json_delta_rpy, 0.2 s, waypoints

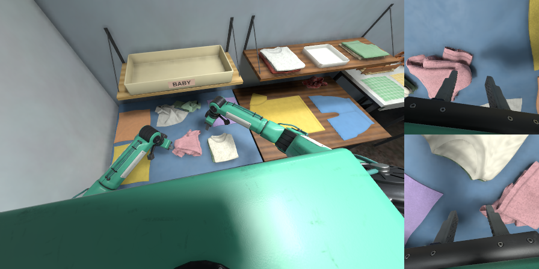R 597 -150 111, 7 16 -99, -75 66 5, 50. L 493 130 118, 16 -15 -97, 55 83 -4, 50. Base. Camera 121 -12 846, 49 -9 -87, -18 -98 0

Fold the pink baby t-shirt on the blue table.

{"right": {"position": {"x": 3.0, "y": 16.6, "z": -7.0}, "rotation": {"roll": 0.6, "pitch": -1.6, "yaw": 7.5}}, "left": {"position": {"x": -7.1, "y": -3.5, "z": -12.9}, "rotation": {"roll": -0.3, "pitch": -1.9, "yaw": -4.0}}, "base": {"forward": 0.1, "left": 0.0, "turn_left": 0.0}}
